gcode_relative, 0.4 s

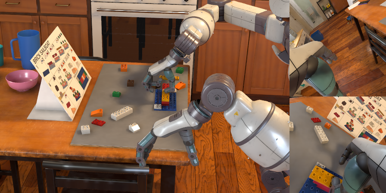R 668 -154 64, -2 1 -100, 100 0 -2, 25, tips 25 26 136, 25 89 136, 9 55 93. L 621 594 229, 0 0 -100, -100 0 0, 119, tips 21 13 152, 30 -130 154, 6 -130 154. Base. Camera 633 1671 969, 5 -89 -45, -100 -6 1

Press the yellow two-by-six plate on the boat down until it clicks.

T1 G91 G1 X-5.6 Y-44.6 Z18.5 A-0.3 B0.0 C15.2 S25.4
T1 M100 (thumb) -2.5 4.0 -4.0
